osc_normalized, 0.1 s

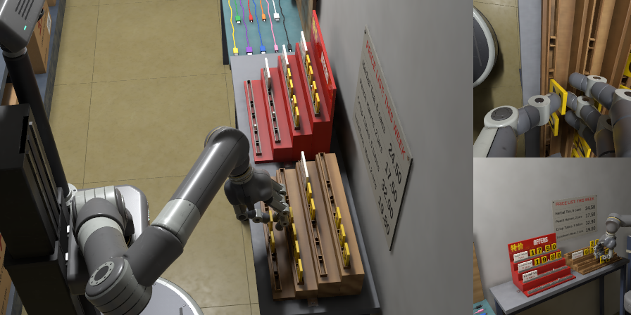R 459 -34 73, 31 -1 -95, 95 -4 31, 1, tips 0 0 170, 30 31 178, 0 24 181, -30 31 178. Camera 291 -1091 1448, 7 68 -73, 99 -12 -2

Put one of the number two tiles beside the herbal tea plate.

[0.008, 0.067, 0.074, 0.000, 0.000, 0.000, 1.00, 0.000, 0.000, 0.000, 0.000, 0.000, 0.000, 0.000, 0.000, 0.000, 0.000, 0.000, 0.000]
